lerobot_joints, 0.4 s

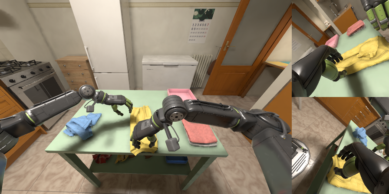R joints 82 31 -76 123 87 -68 2, 324 14 907, 1 -7 -100, 2 100 -7, 35, tips 15 22 124, 21 71 125, 4 72 125, -12 72 122, -28 74 109. L joints 78 52 -77 93 119 -50 -47, 513 130 909, 9 -30 -95, -26 91 -31, 35, tips 15 -22 124, 21 -72 125, 4 -72 125, -12 -71 122, -27 -74 110. Torso joints 327. Base. Camera 110 3 1311, 81 2 -58, 2 -100 0
{"right_j1.pos": 82.1, "right_j2.pos": 30.9, "right_j3.pos": -76.4, "right_j4.pos": 123.1, "right_j5.pos": 87.4, "right_j6.pos": -68.5, "right_j7.pos": 2.2, "right_grip.pos": 36, "right_thumb_x.pos": 15.1, "right_thumb_y.pos": 21.8, "right_thumb_z.pos": 124.1, "right_index_x.pos": 20.9, "right_index_y.pos": 71.5, "right_index_z.pos": 125.3, "right_middle_x.pos": 4.0, "right_middle_y.pos": 71.7, "right_middle_z.pos": 125.1, "right_ring_x.pos": -12.4, "right_ring_y.pos": 71.6, "right_ring_z.pos": 121.9, "right_little_x.pos": -27.9, "right_little_y.pos": 74.1, "right_little_z.pos": 109.1, "left_j1.pos": 77.9, "left_j2.pos": 52.4, "left_j3.pos": -76.6, "left_j4.pos": 93.4, "left_j5.pos": 119.4, "left_j6.pos": -50.5, "left_j7.pos": -46.7, "left_grip.pos": 36, "left_thumb_x.pos": 15.2, "left_thumb_y.pos": -21.9, "left_thumb_z.pos": 124.2, "left_index_x.pos": 21.0, "left_index_y.pos": -71.7, "left_index_z.pos": 125.1, "left_middle_x.pos": 4.2, "left_middle_y.pos": -71.9, "left_middle_z.pos": 125.2, "left_ring_x.pos": -12.2, "left_ring_y.pos": -71.4, "left_ring_z.pos": 121.5, "left_little_x.pos": -27.2, "left_little_y.pos": -73.5, "left_little_z.pos": 109.5, "t1.pos": 326.5, "forward.pos": 0.0, "left.pos": 0.0, "turn_left.pos": 0.0}

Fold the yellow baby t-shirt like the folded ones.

{"right_j1.pos": 81.7, "right_j2.pos": 33.8, "right_j3.pos": -76.0, "right_j4.pos": 125.2, "right_j5.pos": 85.8, "right_j6.pos": -68.0, "right_j7.pos": 4.9, "right_grip.pos": 36, "right_thumb_x.pos": 15.1, "right_thumb_y.pos": 21.9, "right_thumb_z.pos": 124.1, "right_index_x.pos": 20.9, "right_index_y.pos": 71.4, "right_index_z.pos": 125.4, "right_middle_x.pos": 4.3, "right_middle_y.pos": 71.0, "right_middle_z.pos": 125.1, "right_ring_x.pos": -12.3, "right_ring_y.pos": 71.8, "right_ring_z.pos": 121.9, "right_little_x.pos": -27.9, "right_little_y.pos": 74.1, "right_little_z.pos": 109.1, "left_j1.pos": 79.5, "left_j2.pos": 54.6, "left_j3.pos": -78.7, "left_j4.pos": 98.9, "left_j5.pos": 114.8, "left_j6.pos": -47.6, "left_j7.pos": -38.8, "left_grip.pos": 36, "left_thumb_x.pos": 14.9, "left_thumb_y.pos": -22.1, "left_thumb_z.pos": 124.4, "left_index_x.pos": 21.0, "left_index_y.pos": -72.5, "left_index_z.pos": 125.2, "left_middle_x.pos": 4.1, "left_middle_y.pos": -72.3, "left_middle_z.pos": 125.7, "left_ring_x.pos": -12.2, "left_ring_y.pos": -71.5, "left_ring_z.pos": 121.5, "left_little_x.pos": -27.1, "left_little_y.pos": -73.7, "left_little_z.pos": 109.5, "t1.pos": 326.5, "forward.pos": 0.1, "left.pos": 0.0, "turn_left.pos": 0.0}
